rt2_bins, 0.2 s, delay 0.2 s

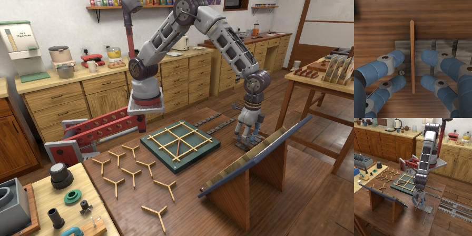R 717 -463 844, -1 0 -100, 85 53 -1, 20, tips 19 -18 147, 18 18 146, -18 18 146, -18 -18 147. Base. Camera 356 -1079 1335, 10 86 -50, 99 -13 -2

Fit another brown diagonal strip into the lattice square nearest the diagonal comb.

0 128 128 125 128 128 128 241 128 131 128 128 126 128 128 126 128 128 130 128 128 128 128
